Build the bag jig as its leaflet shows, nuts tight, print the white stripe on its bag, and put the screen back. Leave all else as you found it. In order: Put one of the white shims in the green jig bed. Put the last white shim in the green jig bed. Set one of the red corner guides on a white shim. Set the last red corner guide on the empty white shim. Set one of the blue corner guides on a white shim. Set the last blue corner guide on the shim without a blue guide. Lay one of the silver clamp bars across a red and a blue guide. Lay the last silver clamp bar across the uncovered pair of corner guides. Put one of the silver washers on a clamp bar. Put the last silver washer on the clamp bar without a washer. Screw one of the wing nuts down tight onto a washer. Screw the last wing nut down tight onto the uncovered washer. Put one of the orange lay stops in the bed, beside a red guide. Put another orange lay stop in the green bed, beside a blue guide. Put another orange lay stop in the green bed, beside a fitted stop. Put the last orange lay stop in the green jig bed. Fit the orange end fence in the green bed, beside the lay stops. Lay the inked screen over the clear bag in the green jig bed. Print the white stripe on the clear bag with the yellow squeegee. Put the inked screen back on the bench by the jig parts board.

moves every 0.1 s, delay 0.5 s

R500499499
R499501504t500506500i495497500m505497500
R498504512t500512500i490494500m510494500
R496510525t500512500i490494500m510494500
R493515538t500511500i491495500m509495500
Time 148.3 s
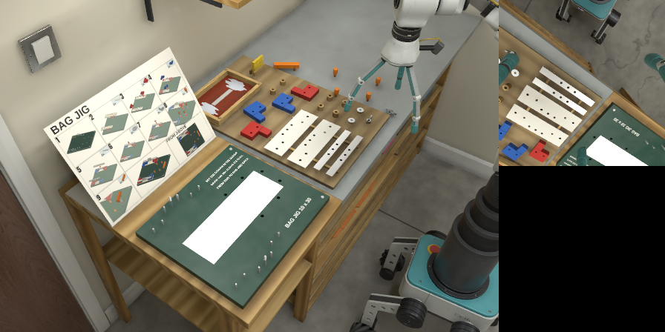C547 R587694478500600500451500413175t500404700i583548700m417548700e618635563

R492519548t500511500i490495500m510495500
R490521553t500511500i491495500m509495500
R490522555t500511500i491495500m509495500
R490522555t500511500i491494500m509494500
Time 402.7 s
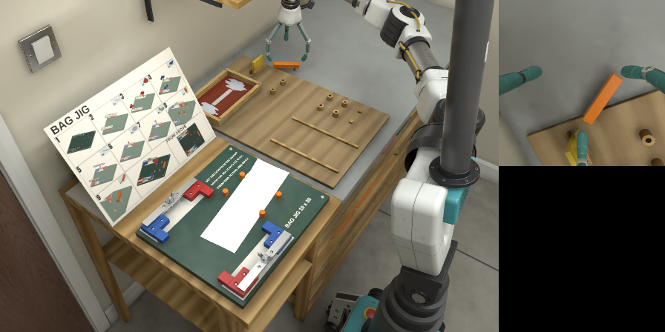C547 R535740607500598518498518402117t500435700i556532700m444533700e609678543

R501499499
hold
hold
hold
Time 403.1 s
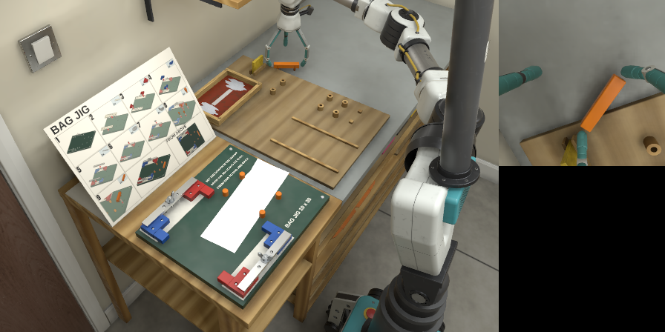C547 R534745607500598518498518402117t500435700i556532700m444533700e609681544

hold
R500497498
hold
hold
Rt500505500i496498500m505497500
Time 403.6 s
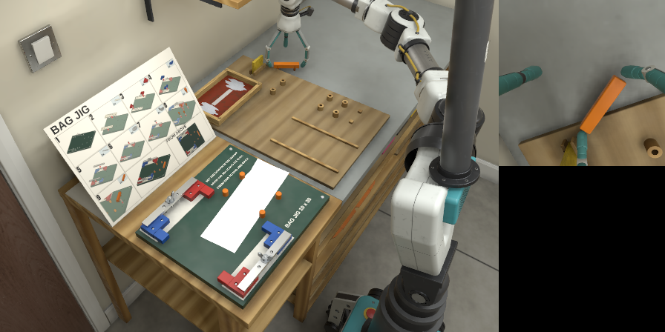C547 R535745607500598518498518402117t500435700i556532700m444533700e609681544

R501498498t500511500i491495500m509494500
Rt500503500i495498500m504497500
Rt500508500i489494500m510494500
Rt500510499i485492499m515492499
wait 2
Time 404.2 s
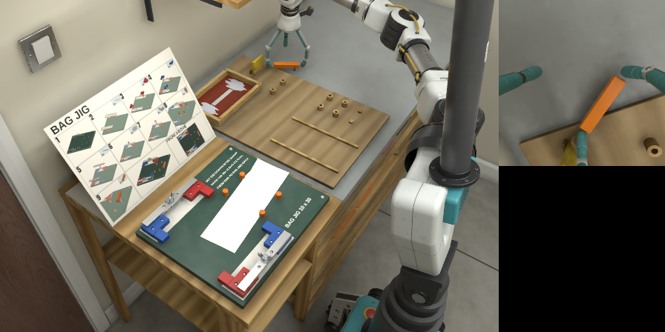C547 R534745607500598518498518402115t500436700i555532700m445532700e609681544

Rt500494501i497503500m503504500
Rt500494501i497504500m503505500
Ri496504500m504505500
R500494498i495502500m505502500
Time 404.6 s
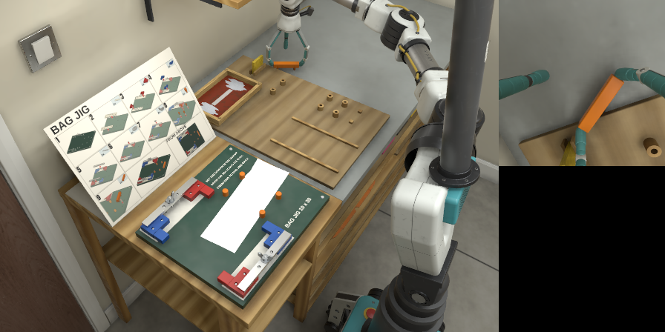C547 R535745607500598518498518402096t500448699i549526700m451525700e609681544

R500487498i494501500m506500500
R500478498i494500500
R501473498i493499500m507499500
R501471498i493498500m507498501
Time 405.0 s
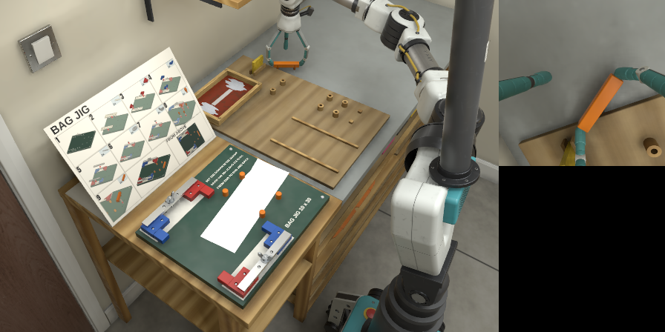C547 R535745607500598518498518402099t500447700i550528700m450528699e609681544

R501471498i492498500m508498501
R501470494500499499500i491497500m508497500
R502468486500495499500m509497500
R504472470499488498500i490497500e512490500
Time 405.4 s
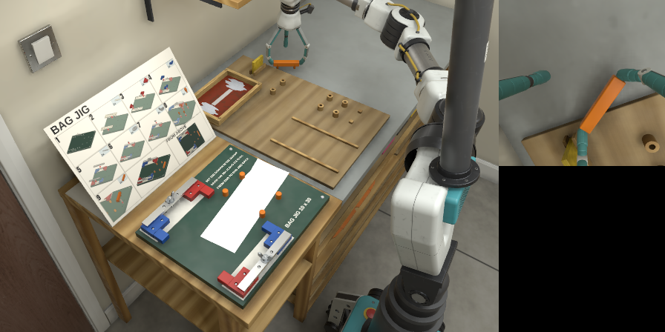C547 R535741607500598518498518402100t500447700i550529700m450529699e609679543

R507481450497479498500i490497499m510497499
R509491434496472497500
R510498425496468496500i489497499m511497499
R509498422496467497500m511498499
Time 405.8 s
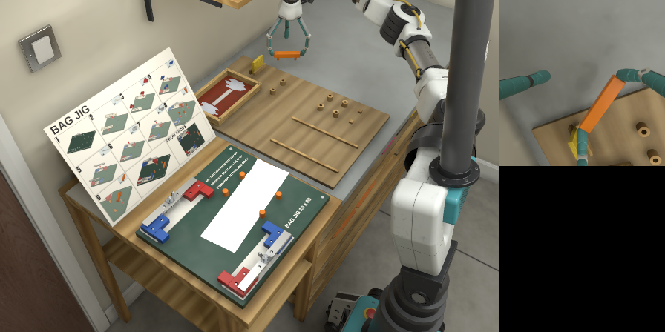C547 R535731606500598518498518402099t500447700i549529700m450528700e608675543

R509496419496466497500i488497500m512498499
R509495419496466498500
R507496419496465498500m513498500
R505497420495465498500i487498500
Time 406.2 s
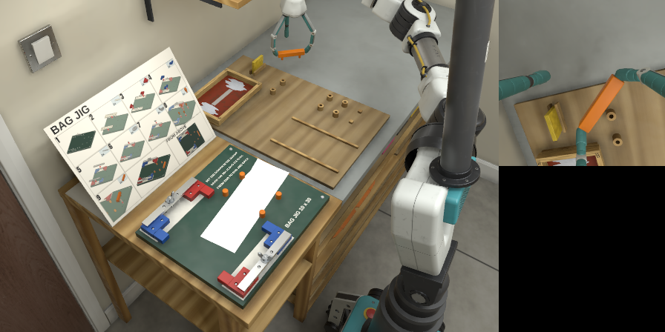C547 R536726593499599516518516403098t500447700i549527699m451527700e616674543

R502501422495464498500i486498500m514498500e505503500
R498501424495464499500e499500500
R495500424496463500500i485498499
R491499424496462500500m515498499
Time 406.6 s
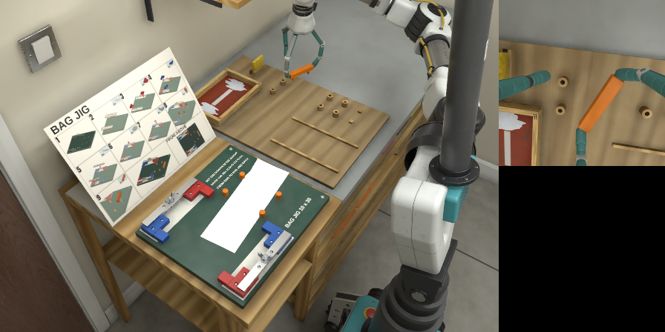C547 R540726563497599511559511420097t500447700i549527699m451527699e628676543

R487500424496461500500i484498499
R481500425496460501500m516498499
R477499427497459502500e461499501
R472498428497459503500i483497499m517498499e454498499
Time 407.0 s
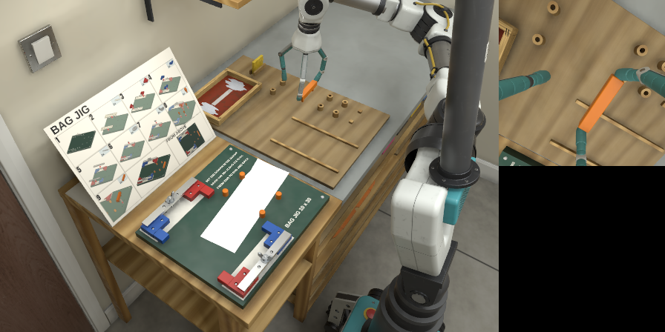C547 R540726536495600505587507452097t500447700i549527700m451527700e628676543

R468499430497459504500e449498496
R465499432497459504500m518498499e444500493
R464500433498459505500i482498499e443502490
R464502435498460506500e444504487
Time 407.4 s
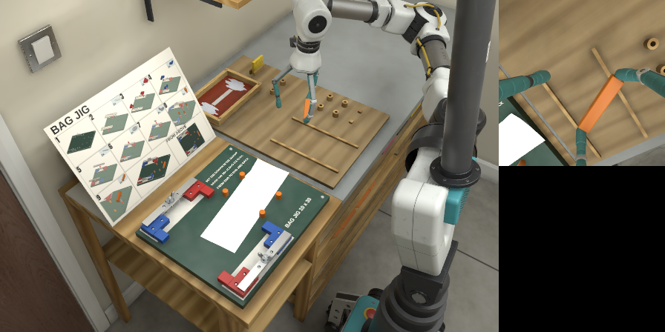C547 R536726514494600500599506490097t500447700i549527699m451527700e621677544

R466506438498462506500i481497499m519497499
R473513451499470505500
R484522469499481504500
R493528486i480497499m520497499
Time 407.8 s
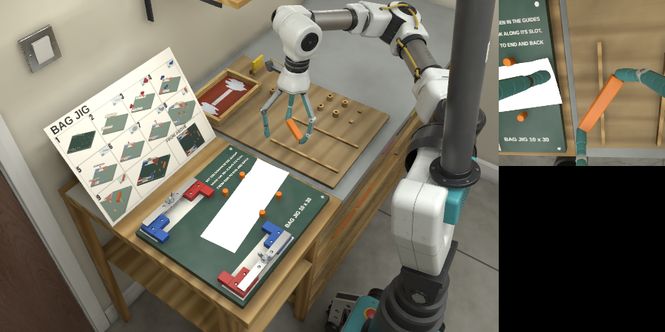C547 R524726486492599493589511544097t500447700i549527699m451527700e597675541

R499529496m520497498
R500523499i479497498m521497498
R500513499500500500500
Rm521497498
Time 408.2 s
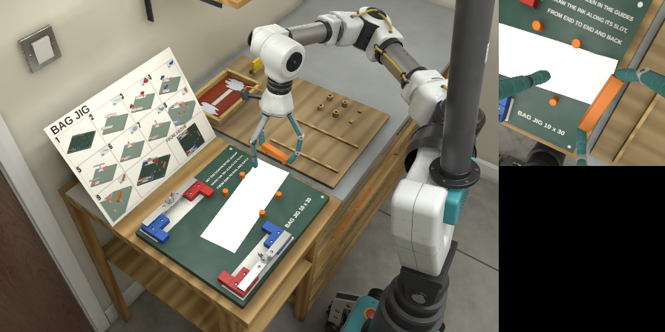C547 R513729468490599487565516575097t500447700i549527700m451527700e582676537

Ri478497498m522497498
hold
Ri477497498
R501499499501500499500m523497498
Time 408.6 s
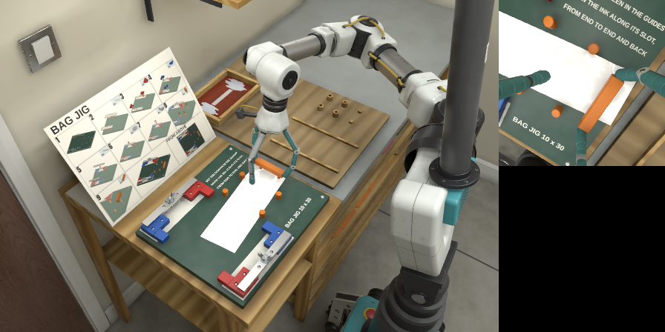C547 R511739464489598486559518579097t500447700i549527699m451527699e580683537

R503500499502500498500
R503502500503500497500i476497498m523496498
R502504499m524496498
R501505499i475497498
R501506498
R501505499m525496498
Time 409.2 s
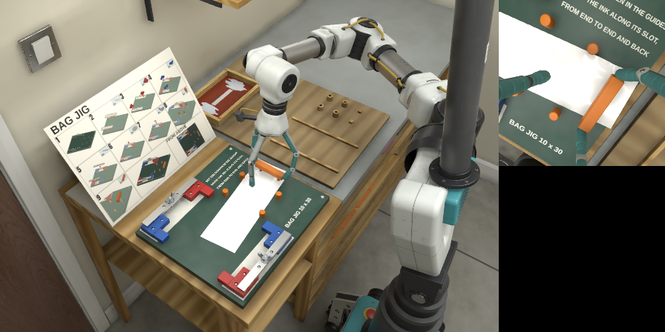C547 R512740465490599486559517579097t500447700i549527699m451527699e580682536

R500505499i474496498
hold
R500503499m526497498
Ri473497498
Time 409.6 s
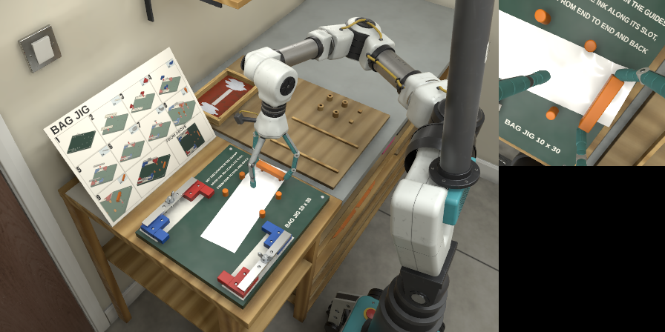C547 R512741465492599489559514579097t500447700i549527699m451527699e579683536

hold
R501505499m527497498
R501509499
R501513499i472496497
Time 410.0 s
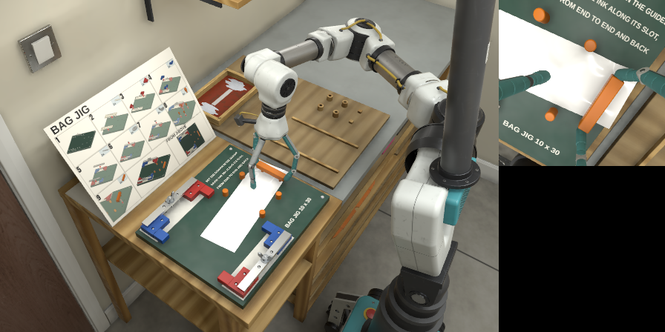C547 R512742465492599489559513579097t500447700i549527699m451527699e579683536

R500515499m528497497
R500513499i471497497
R500507499i474496497
Ri482497499
Ri484497499
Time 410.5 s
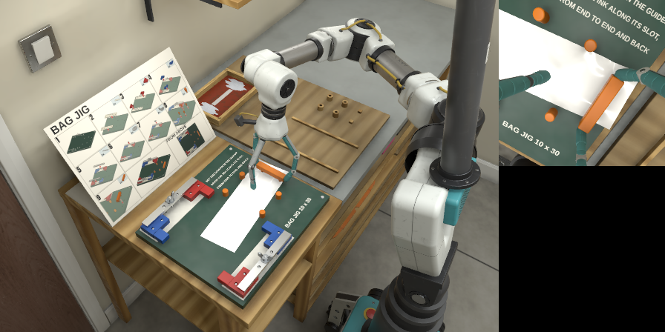C547 R512743465492599489559513579097t500447700i549527699m452527699e579684536

Ri485498500m527496498
Ri487498500
R499502500i488498501
R499499500i490498501
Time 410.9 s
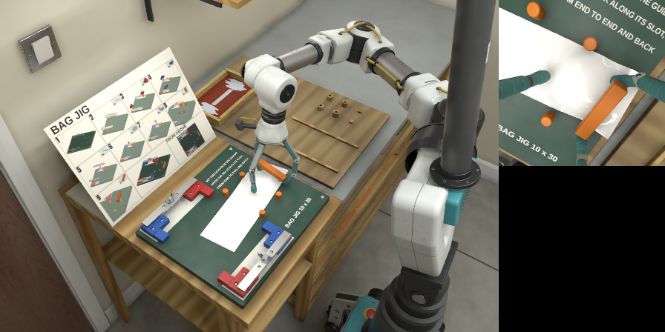C547 R513746465493599489559513579090t500447700i539526698m453527699e579685536

R499495500499500501500i491499501
R499492500i493499501
R498489500i494499500m526496498
R500488499i500499500m509498500
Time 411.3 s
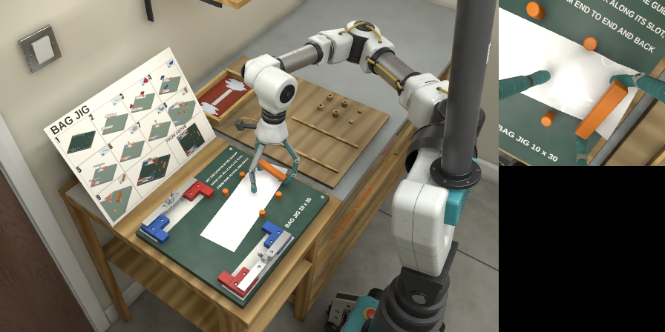C547 R513746465493599489560513579090t500447700i539526698m453527699e579685536

R500490498i510501500m482502502
Ri512502500m477503502
Ri509502500m481503501
Ri505501500m491502500
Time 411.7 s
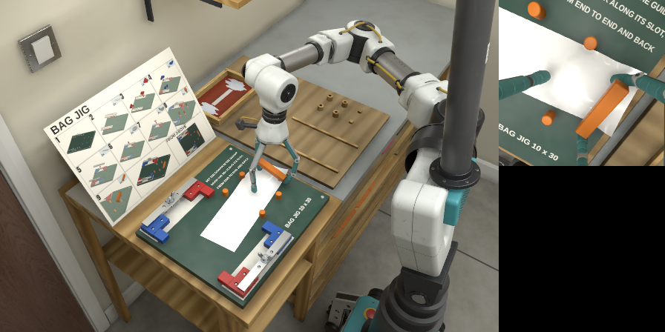C547 R512744465492599489560514579075t500447700i534526700m475525698e579684536

hold
hold
Rm499500500
hold
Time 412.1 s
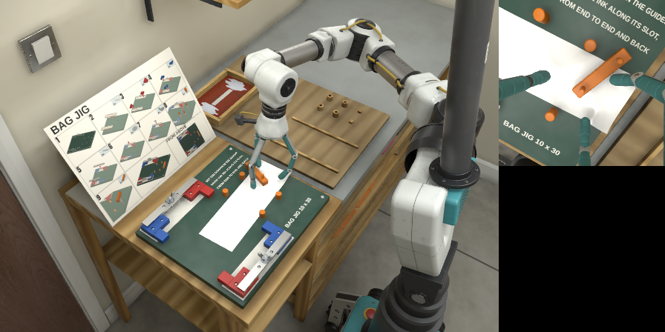C547 R512742465492599488559514579089t500447700i544526700m459526700e579683536

R501500499
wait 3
R500490499t500497500i502501500m497502500
R497481499500502500500t500491500i507504500m493504500e500489500
R485476501501512500500t500489500i509505500m491505500
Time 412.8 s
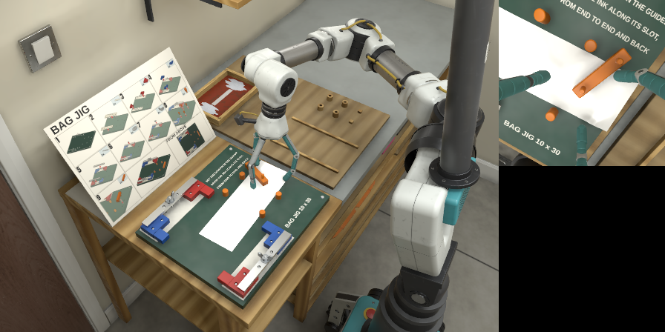C547 R512742465492599488559514579094t500447700i547527700m454527700e579683536

R473479503501522500500
R467487504501526500500
R470494504500524500500
R482498502500515501500
hold
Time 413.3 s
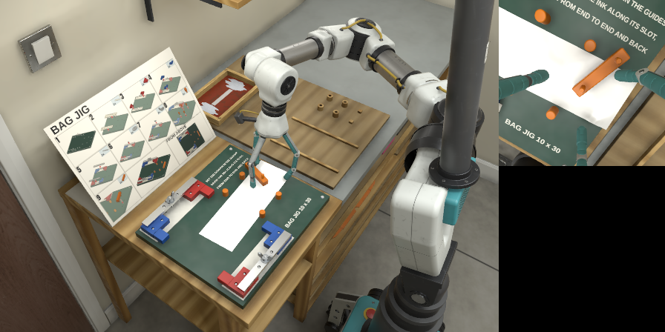C547 R512738465492599488560514578106t500440700i551529700m449530700e578680536

R499499499501502501500
R500498499
hold
R500500499500500500500
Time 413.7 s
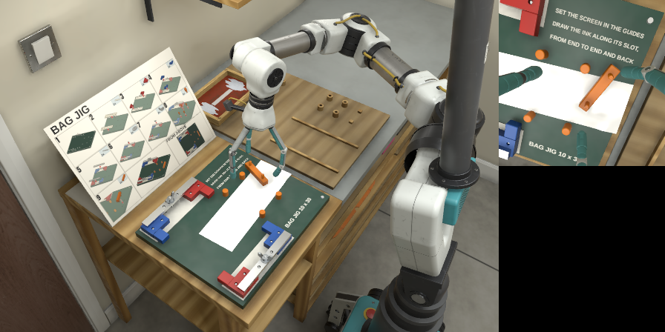C547 R501734467489599492580514558116t500435700i556532700m444532700e572677533

R501505499
R501511499
R500516499
R500517499
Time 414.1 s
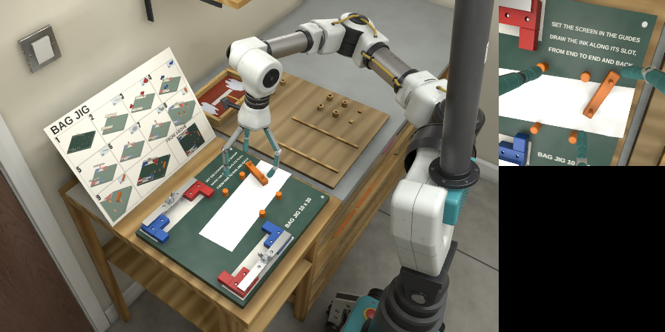C547 R500734467488599492582514556116t500435700i556532700m444532700e572677532

R500517499
R500515498
R500512499
R501509499
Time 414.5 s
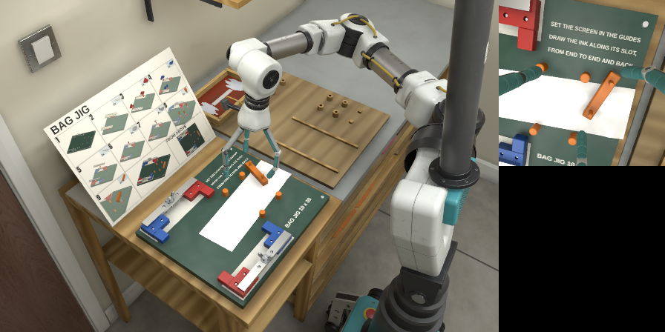C547 R500736467488599492582514556116t500435700i556532700m444532700e572678533

R501506499
hold
hold
hold
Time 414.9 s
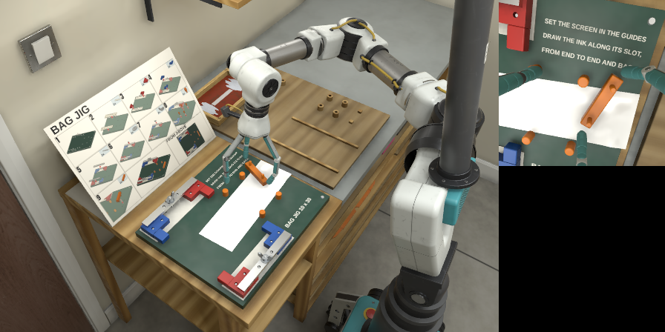C547 R500743467488599492582514556116t500435700i556532700m444532700e573682533

Rt500502500i498499500m502499500
Rt500508500i494496500m507496500
Rt500501500i499500500m502499500
Rt500505500i493496500m508496500
